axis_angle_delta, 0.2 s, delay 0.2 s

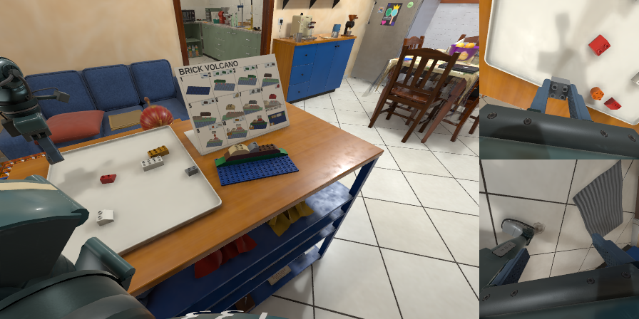R 6 -339 481, -43 0 -90, -69 -64 33, 110. L 220 697 968, -1 0 -100, -26 -97 0, 31. Base. Head 30 39. Camera 103 43 1292, 67 39 -63, 50 -86 0

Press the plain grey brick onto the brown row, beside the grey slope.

right position: 0.0 0.0 0.0
left position: 7.9 -8.9 1.4; rotation: -0.03 0.01 -1.00 5.6; gripper: 2.4
base: 0.0 0.0 0.0
